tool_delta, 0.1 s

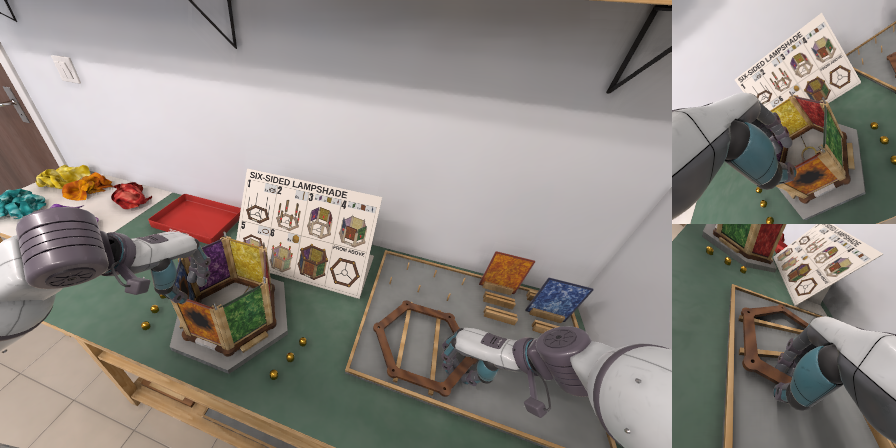R 318 693 349, -4 100 5, -64 -6 76, 14, tips 21 40 153, 33 75 155, 9 75 155. L -277 498 413, 2 100 8, -32 8 -94, 26, tips 22 -34 154, 33 -81 155, 9 -81 154. Base. Camera 723, 3 62 79, 100 -5 0

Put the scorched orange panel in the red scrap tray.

R500500500500500500486t503523493i498487495m499488495 L500501506500500500499t500498500i500501500m500501500 B500500500
